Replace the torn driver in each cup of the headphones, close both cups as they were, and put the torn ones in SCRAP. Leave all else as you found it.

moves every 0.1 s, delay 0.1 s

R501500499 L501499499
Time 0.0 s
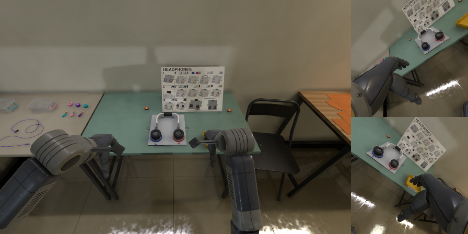C543 R533631340500600500496500600096t515488623i521606624m504606625r487607622l472604602e545634260 L443618323500600500504500400096t515512623i521394624m504394625r487393622l472396602e391608258 E498543

R501502499 L501502499
R501509499e500509500 L501509499e500510499
R500518499e500518500 L501518499e500518500
R500523499e500522499 L500523499e500523499
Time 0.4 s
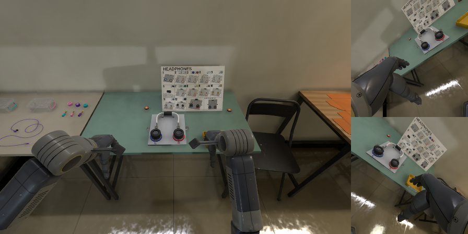C543 R533632340500600500496500600096t515488623i521606624m504606625r487607622l472604602e545635260 L444619323500600500504500400096t515512623i521394624m504394625r487393622l472396602e391609258 E498543

R500523499e501521498 L500523499e501523498
R501521499e500520499 L501521499e500521499
R501514499e499519504 L501514499e499516504
R501506499e498511506 L500505499e498509505
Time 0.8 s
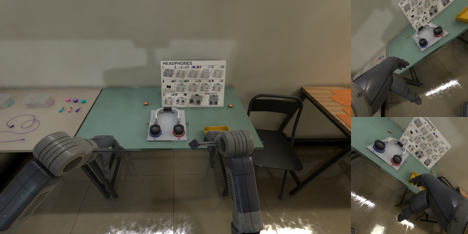C543 R533632340500600500496500600096t515488623i521606624m504606625r487607622l472604602e545635260 L443619323500600500504500400096t515512623i521394624m504394625r487393622l472396602e391609257 E498543

hold
R500499499 L501499499
hold
hold
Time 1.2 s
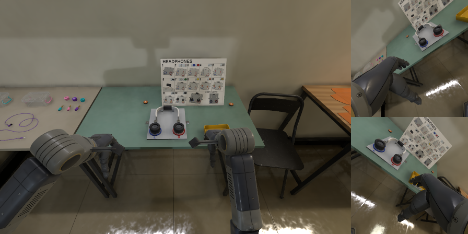C543 R532631340500600500496500600096t515488623i521606624m504606625r487607622l472604602e545634260 L443618323500600500504500400096t515512623i521394624m504394625r487393622l472396602e391608258 E498543

hold
Lr500502501
Li501500500m501500500r500525500l501510505
Li502500500m502500500r501555484l504540505
Li502500500r502558458l507562483
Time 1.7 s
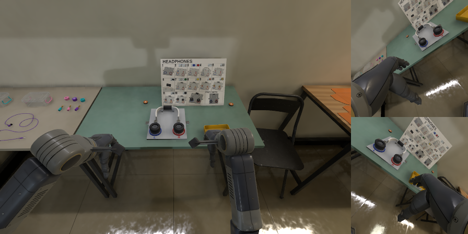C543 R532631340500600500496500600096t515488623i521606624m504606625r487607622l472604602e545634260 L443618323500600500504500400096t515512623i522395624m505394625r487411623l473403606e391608258 E498543

Lr502536447l506550456
Ll503522457
Ll500501478
Lr500499497l500500494
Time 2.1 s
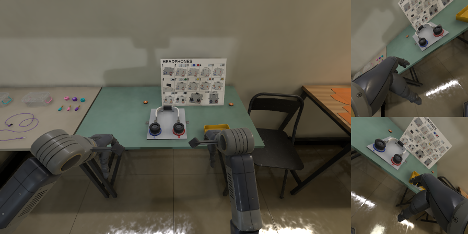C543 R532631340500600500496500600096t515488623i521606624m504606625r487607622l472604602e545634260 L443618323500600500504500400096t515512623i523394624m506394625r490460568l479462565e391608258 E498543

Rt501500500i500501500 Lr500500499l501500498
Rt520512503i501507497m500504500r500501500 Ll501500498
Rt550542495i502517492m500514497r499509497l499502499 Ll501500498
Rt558571477i504531479m500534488r498516493l495508495 Ll500500498
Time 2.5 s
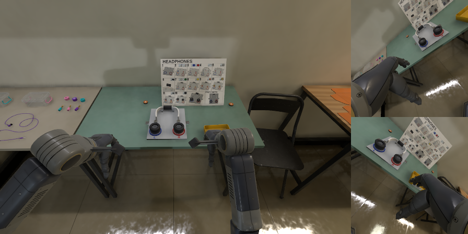C543 R532631340500600500496500600094t540502625i522612622m504612625r487610621l472605602e545634260 L443618323500600500504500400096t515512623i523394624m506394625r490460566l479462561e391608258 E498543

Rt532587458i504529478m500533485r496529483l491514489
Rt492576457m501527483l491514487
Ri502509491m501514488r497519485 Ll500499499
Rt483517491i501504496m500507493l497504495
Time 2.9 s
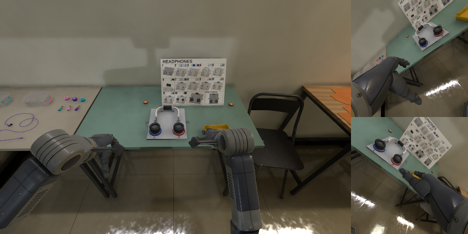C543 R532631340500600500496500600031t565598577i526638604m505650606r483640603l462618591e545634260 L443618323500600500504500400096t515512623i523394624m506394625r490460566l479461560e391608258 E498543

Rt495500502i497490508m499495504r499502498
Rt496486510i491460524m499449522r501473517l499492506
Rt488472513i491429524m500406503r504422515l506456514
Rt476461506i496429512m502408463r507404476l514427492
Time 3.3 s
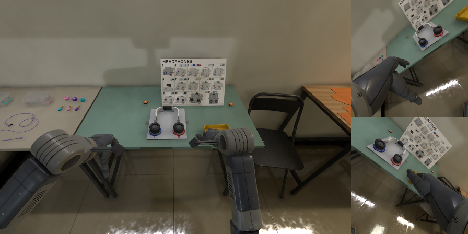C543 R532631340500600500496500600000t554587587i517599626m503595625r484607619l463603602e545634260 L443618323500600500504500400096t515512623i523394624m506394625r490460566l478461559e391608258 E498543

Rt469459495i500451499m503448453r506433448l514435463
Rt478471493m502486472r503476459l517473456
Rt488486495i500492498m501498492
Rt494495497i500496499m500500495r500500494l501500493
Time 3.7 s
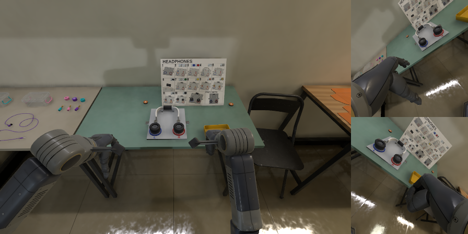C543 R532631340500600500496500600000t525547582i517551625m506543579r490540571l477539562e545634260 L443618323500600500504500400096t515512623i523394624m506394625r490460566l478461559e391608258 E498543

R499500498500498500500t497497499i500496499m500500496l500500498 L501500498500502500500t500495501i500508501m500505500
R494500493500492501500t498498499i500497499 L505503495500509500500t500488501i500513501m500512500
R487501486500484502500 L509506491500517500500t500492501i501507500m500512500
R479502479500474503500 L512509487500526500500t500494500i501504500m500505500
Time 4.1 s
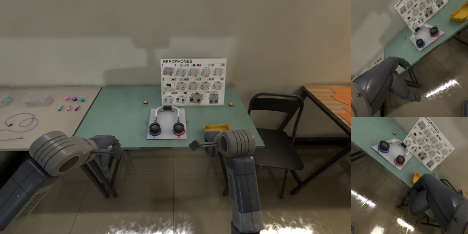C543 R529632337499600500483500599000t521545581i517548624m506543575r490540566l477539560e546635258 L445619321500600499491499400083t515503624i523406625m506404625r490460566l478461559e390609254 E498543

R473503474500467503500 L515511484501534500500t500498500i500501500e496502473
R470504471499463504500 L517513483500538500500t500488501i499507501m500505500r500500498l501500499
R468505469499461504500 L517514482500540500500t500498500i500501500m500501500r500500499l501500500
R467504470499460504500 L518515482500541499500t500489501i500506501m500506500r500500499l500500499
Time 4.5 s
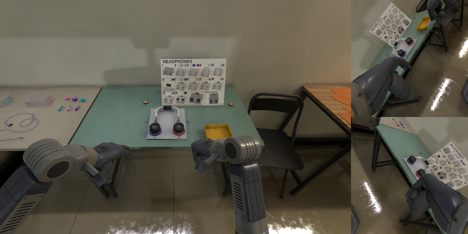C543 R516634326495600498435498576000t521545580i517547624m506543575r490540566l477539560e547636255 L452625315499600500440499420071t515495625i523410626m506408625r490460565l479461559e389610245 E498543

R467504470499460504500 L518514483500540499500t500504500i500498500m500499500r500500501l500500501
R469504471499462505500 L518514483500540500500
R472504474499466504500 L518514482500540500500t500506499i500497499
R479503480499474503500 L517513483501539500500
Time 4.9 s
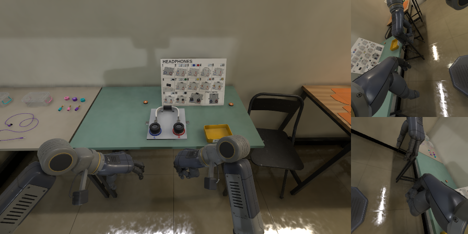C543 R502635313492599493405495529000t521545580i517547624m506543575r490540566l477539560e547635256 L460631307500600500405500468075t515498625i523408626m506407625r490460566l479461560e388608248 E498543

R486502486499482502500 L516512484501535500500
R493500492499491501500 L513510487500527500500e501494520
R498499497500497501500 L509506491500519500500
L504502495500510500500
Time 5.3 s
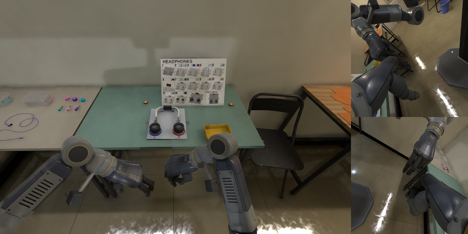C543 R498636309492599491401493513000t521545580i517547624m506543575r490540566l477539560e546635258 L465636302500600500401500510076t515499624i523408625m506407625r490460566l479461560e388606256 E498543

hold
R501500499
hold
hold
L501500499
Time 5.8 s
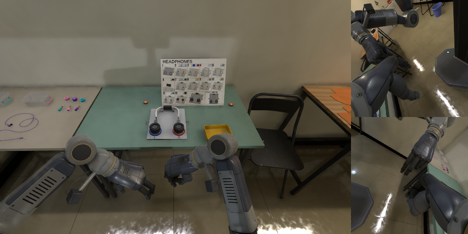C543 R498636309491599491401493513000t521545580i517547624m506543575r490540566l477539560e546635258 L465636302500600500401500513076t515499624i523408625m506407625r490460566l479461560e388606256 E498543

R501499499
R501499498
hold
L501499499
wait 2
B502500500
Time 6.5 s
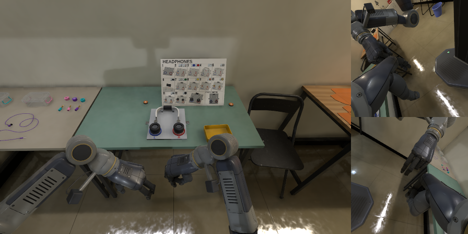C543 R498636309491599491401493513000t521545580i517547624m506543575r490540566l477539560e546635258 L466636302500600500401500513076t515499624i523408625m506407625r490460566l479461560e388606256 E498543

B508500500
R501500500 L501500499 B517499499
B525499499
B533499498
